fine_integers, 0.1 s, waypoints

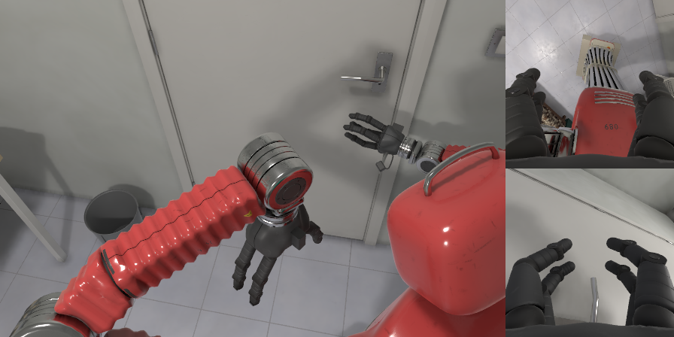R 605 -335 955, 89 45 4, -22 35 91, 45, tips 18 -31 147, 18 30 146, -18 30 146, -18 -30 146. L 248 156 1251, 0 0 -100, 20 -98 0, 126, tips 18 74 147, 18 -74 147, -18 -74 147, -18 74 147. Camera -46 340 1931, 55 -29 -78, -54 -84 -7
60456,-33527,95460,5641,15778,12621,4498,1842,-3063,14682,1842,3035,14624,-1842,3036,14624,-1842,-3034,14624,24762,15596,125134,31236,3236,32,12610,1842,7401,14657,1842,-7408,14653,-1843,-7408,14653,-1842,7409,14653

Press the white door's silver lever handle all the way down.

60916,-34545,95735,7312,13515,12148,4510,1842,-3062,14687,1842,3091,14594,-1842,3092,14593,-1842,-3091,14593,24762,15594,125126,31239,3236,36,12610,1842,7401,14657,1842,-7408,14653,-1842,-7408,14653,-1842,7409,14653
